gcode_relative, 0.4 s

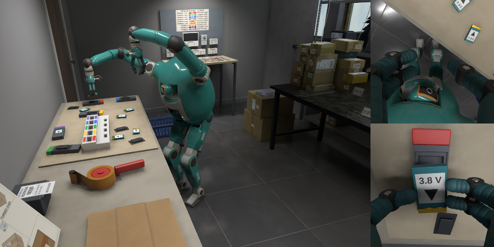R 420 -552 89, 1 0 -100, 46 89 1, 32, tips 0 -26 130, 12 23 131, -12 23 131. L 370 -41 308, 0 0 -100, 0 -100 0, 38, tips 0 28 145, 12 -27 146, -12 -27 146. Base. Camera 1425 1284 637, -69 -62 -38, -66 75 -3

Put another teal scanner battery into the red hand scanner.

T1 G91 G1 X2.3 Y-1.1 Z-32.3 A0.0 B0.0 C-3.5 S17.5
T2 G91 G1 X0.0 Y0.0 Z0.0 A0.0 B0.0 C0.0 S38.1
M100 (base) -0.4 -0.4 0.0
